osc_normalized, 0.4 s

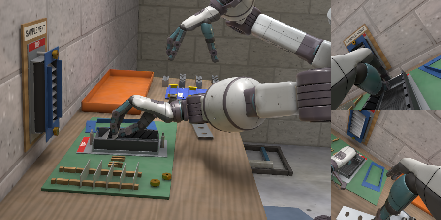R 700 -17 258, 0 0 -100, 100 0 0, 119, tips 21 -14 152, 30 130 154, 6 130 155. L 912 204 61, 69 3 -73, -72 -7 -69, 0, tips 21 -48 153, 30 -65 154, 6 -67 154. Base. Camera 757 1595 512, 2 -96 -26, -100 -3 5

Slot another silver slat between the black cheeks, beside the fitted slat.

[0.000, 0.000, 0.000, 0.000, 0.000, 0.000, -1.00, 0.000, 0.000, 0.000, 0.000, 0.000, 0.000, 0.000, 0.000, 0.000, 0.034, 0.002, -0.043, 0.000, 0.000, 0.000, 1.00, 0.000, 0.000, 0.000, 0.000, 0.000, 0.000, 0.000, 0.000, 0.000, 0.000, 0.000, 0.000]
